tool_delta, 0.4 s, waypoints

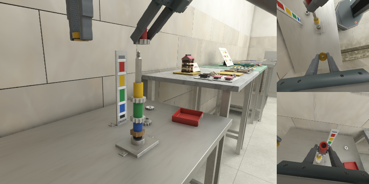R 9 -45 536, -53 71 46, 66 0 76, 48. L -124 -36 376, 0 100 0, 73 0 -68, 33. Base. Camera 318, 0 23 97, 100 -1 0

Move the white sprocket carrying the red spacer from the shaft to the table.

R476592505500500500490 L501500499500500500468 B500500500
